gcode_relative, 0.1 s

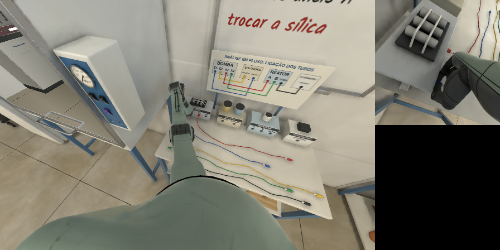R 733 282 35, 16 36 -92, -11 -92 -38, 0, tips 23 42 128, 25 67 131, 8 54 75, -14 52 68. Base. Camera 98 26 756, 58 21 -79, 34 -94 0

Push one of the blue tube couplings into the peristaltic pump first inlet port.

G91 G1 X2.5 Y-0.2 Z-0.4 A-0.3 B-1.3 C-0.6 S0.5
